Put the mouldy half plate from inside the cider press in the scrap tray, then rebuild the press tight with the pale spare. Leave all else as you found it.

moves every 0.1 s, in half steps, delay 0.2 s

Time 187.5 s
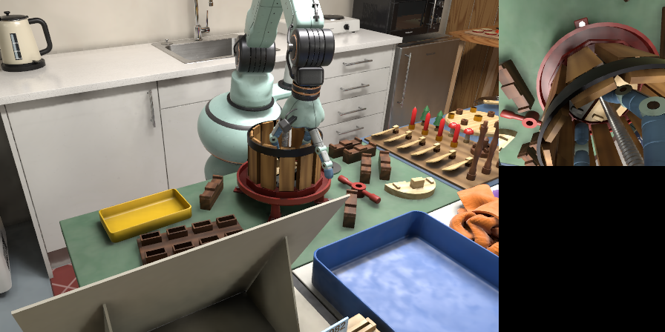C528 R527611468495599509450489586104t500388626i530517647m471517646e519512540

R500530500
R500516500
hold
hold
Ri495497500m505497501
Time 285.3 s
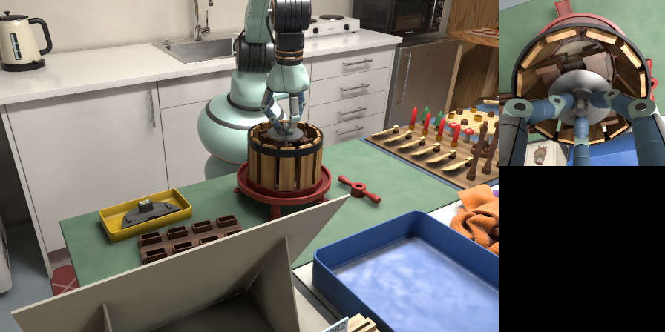C528 R521595479500600500597500474025t500481644i518509645m481510645e514499558

hold
R500500500m528485480
Rt500516491i477488485m524487484
Rt500502498i492496495m509496495
Rt500489502i507505501m493505501
Rt500485503i512508502m489508502
Rt500484503i514510503m487509503
Ri509506502m492505502
Rt500498500i503502500
hold
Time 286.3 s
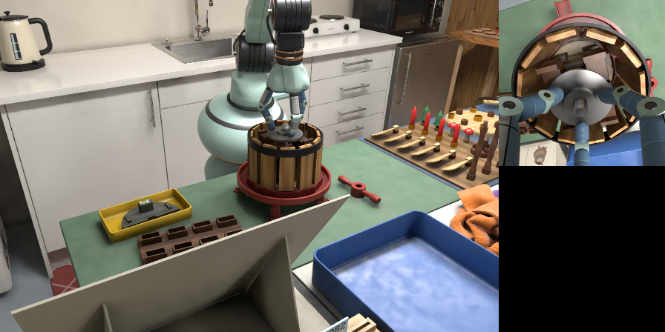C528 R521595479500600500597500474051t500466647i529517647m472517647e514499558

Rt500502500i499499500
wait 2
R500498500
R500482500
R502460500
R526450501500488500500
R560452502500470500500
R592474504500456500500
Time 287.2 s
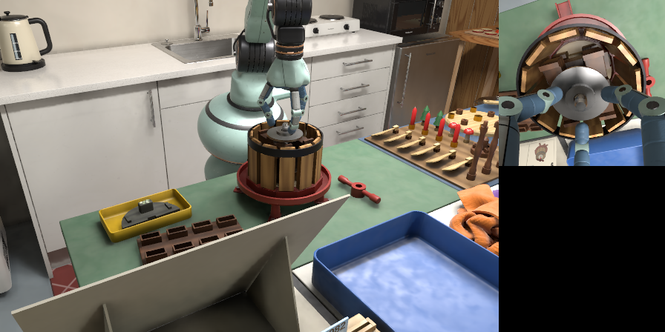C528 R521592479500600500597500474052t500466647i529517647m470517647e514498560

R612504507500448500500
R620532505500444500500
R612554505500448498500
R600572505500454498500
R586588506500458498500
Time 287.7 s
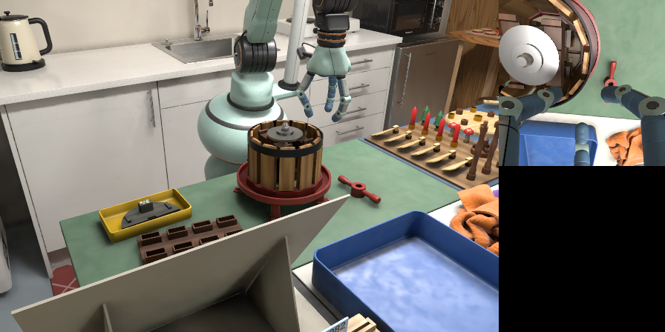C528 R542586480499600500600501510052t500466647i529517647m470517647e521500559

R566600504500468498500
R546606503500478498500
R526592503500488498500
R510566500
R500538500500498500500
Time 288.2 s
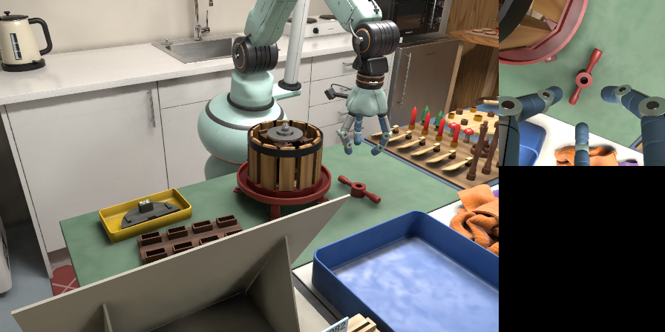C528 R567612481500600500588500548052t500466647i529517647m470517647e532509549

hold
hold
hold
R500500500
R500506500
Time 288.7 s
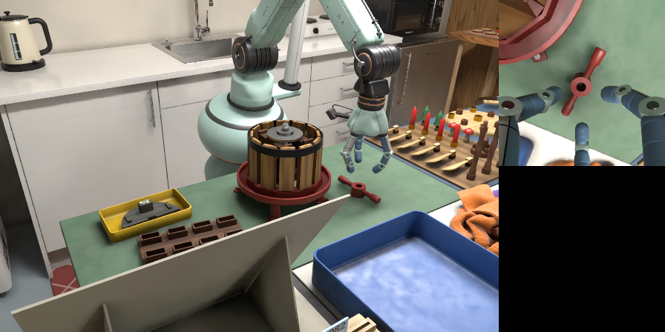C528 R568621481500600501586500550052t500466647i529517647m470517647e534512546

R498526500500496500500
R498548500500494500500
R498562500
R500562500498498500500
R500548500
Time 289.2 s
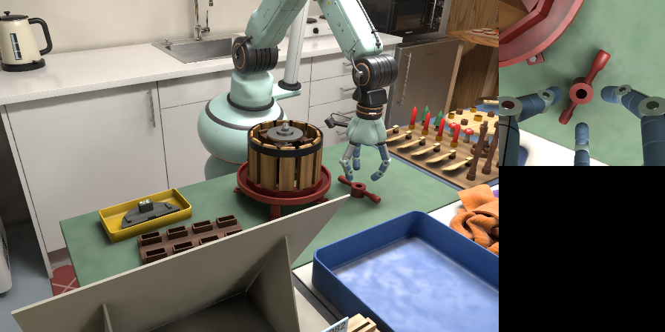C528 R568628481500600501585500553052t500466647i529517647m470517647e535514544

R500528500
R500514500
hold
hold
Rt500503500i498499500m503498500
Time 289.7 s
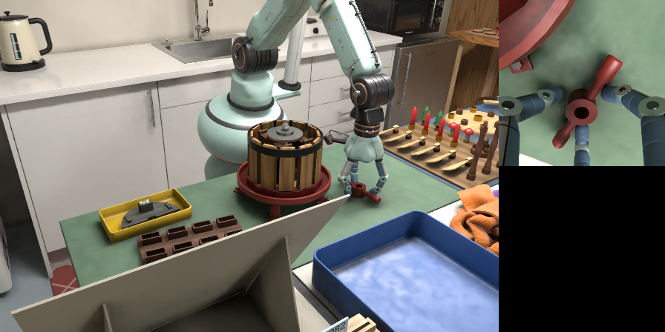C528 R568638481500600500585500553052t500466647i529517647m470517647e537519540

Rt500513500i489494500m511493500
Rm511493500
Rt500503499i497498499m504498499
Rt500509496i488493495m513493494
Rt500516492i481488489m521488488
Rt500524489i474484484m528483483
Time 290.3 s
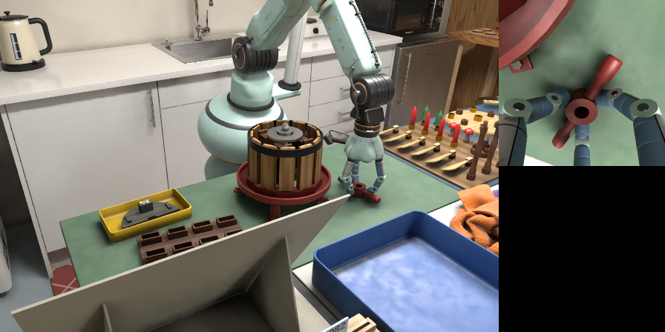C528 R568638481500600500585501553035t500475647i522513647m478513647e537519540

Rt500526486i471483480m530481479
Ri472483481m529481480
R500482500t500525487i472484482m528480481
R500460500i473484482m527480481
R498432500
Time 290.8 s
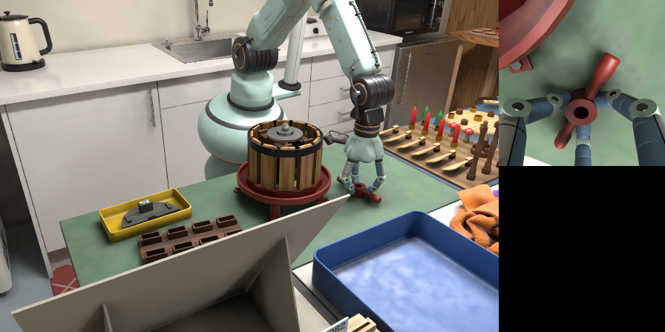C528 R568638481500600500585501553029t500477646i519511645m481513646e538519540

R496410500
R490394498
R480390497
R466390499i473484483m526479481
R452394499
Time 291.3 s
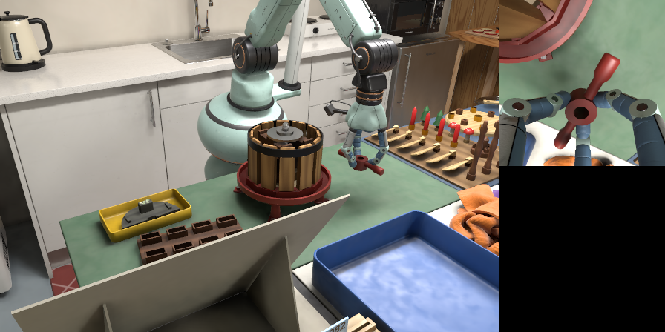C528 R566615481500600499585501553029t500477646i519511645m481513646e533511547

R434408496502500500500
R418422496
R404438496
R396454495t500524487i475483483m526479481
R394472495
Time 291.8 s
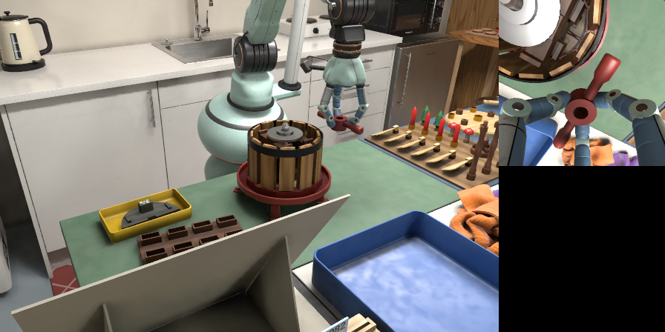C528 R549590481500600500585500553029t500477646i518511645m481512646e523501557

R396488495
R416498496t500526487i474484483
R442502499t500526486m527478480
R468502499
hold
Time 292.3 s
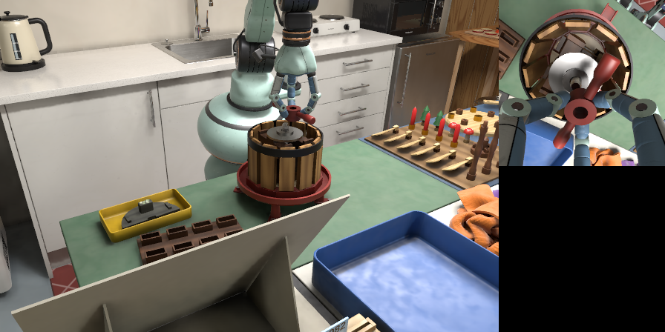C528 R523585480501600500585499553029t500477646i519511645m480511646e515497562

hold
hold
hold
R500500500
R498504500500504500500
R498508500500506500500
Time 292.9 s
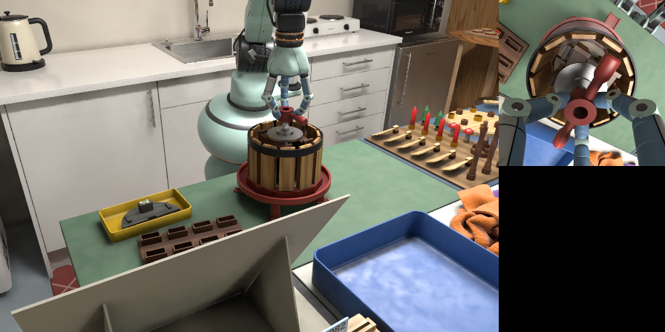C528 R520586479500600500585500553029t500477646i518511645m480511646e514497562

R500508500t500526487i475483483m527478480
R500508500
R500508500
R500508502
R500508502
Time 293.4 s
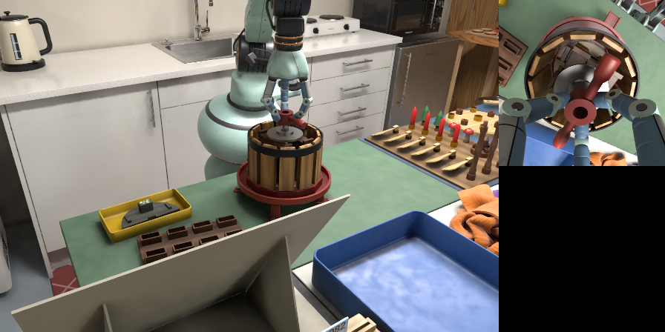C528 R520588479500600500586500551029t500476646i518511645m480511646e514498561

R500510500t500525487i476483484m526478481
hold
R498498498
hold
hold
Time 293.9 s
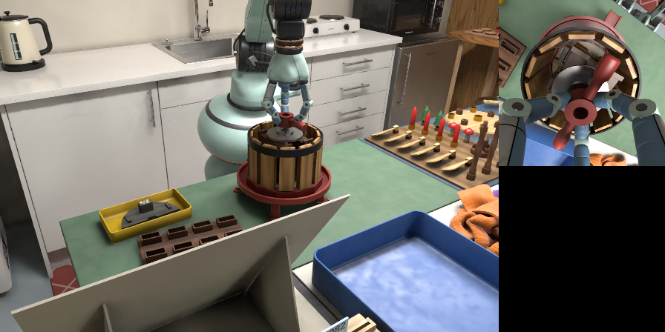C528 R520589480500600500586500551029t500477646i518511645m480511646e514498561

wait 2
Ri477483485m525478481
R498500498500516500500
R498500498500542500500
R498500498500568500500
R498500498500588500500
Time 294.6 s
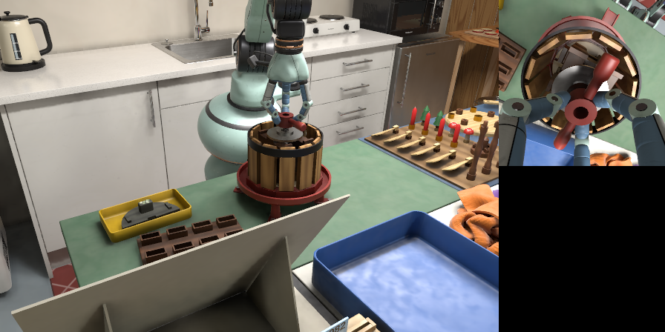C528 R520589480500600500590500543029t500477646i519510645m480511646e514498561

R498500498500600500500
R498500498500604500500
R498500498500604500500
R498500500500604500500
R498500500500604500500
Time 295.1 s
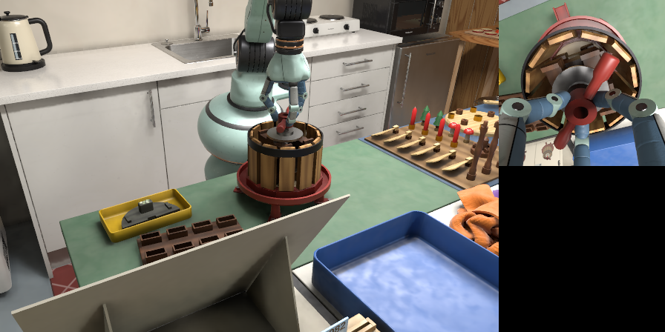C528 R521589479500600500591500459029t500477646i519510645m480511646e514498561

R498500500500604500500
R496500500500604500500i477484486m524477481
R496500500500604500500
R498500500500604500500
R498500500500604500500
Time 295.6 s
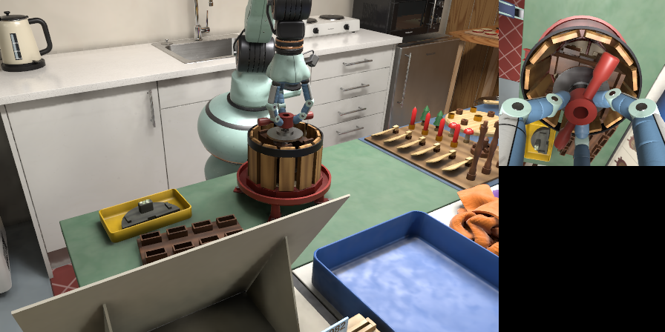C528 R520590479500600500518500402029t500477646i519510645m480511646e514498560

R498500500500604500500
R498500500500604502500
R498500502498590502500
R498500502498564500500
R500500502500538500500
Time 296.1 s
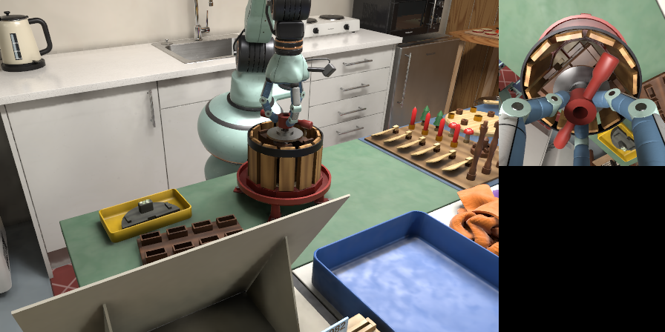C528 R520590479500600501435501424029t500476646i519510645m480511646e514498560

R500500500500516500500
Ri478485486m524476481
hold
hold
R500502500t500513494i488492494m514489492
Rt500501500i500499500m501500500
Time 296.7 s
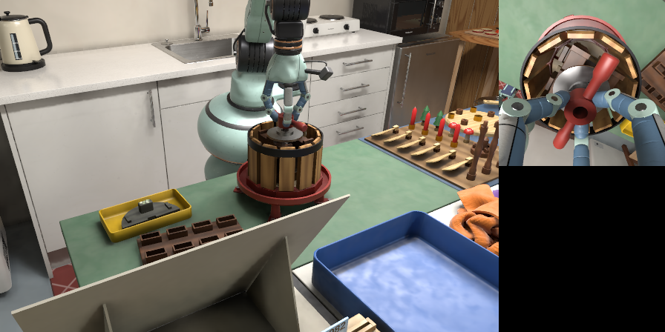C528 R520590479500600500414500449029t500476646i519510645m480511646e514498560

Rt500498500i502501500m498501500
Rt500496500i503502500m496502500
Rt500494500i507504500m494503500
Rt500493500i508505500m493504500
Rt500496500i506504500m495503500
Rt500499500i502502501m498501500
hold
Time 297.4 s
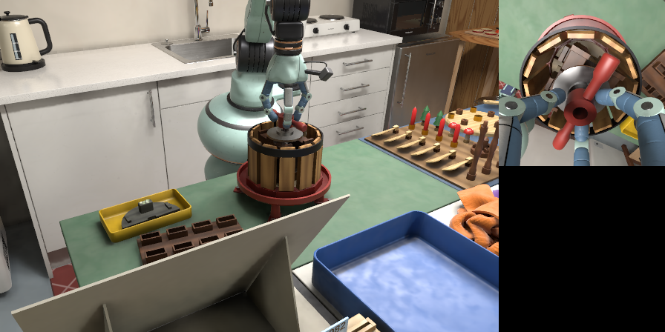C528 R520590479500600500414500449044t500469646i525514646m474515646e514498560

hold
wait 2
R500492500
R500478500
R500470502
R500470502
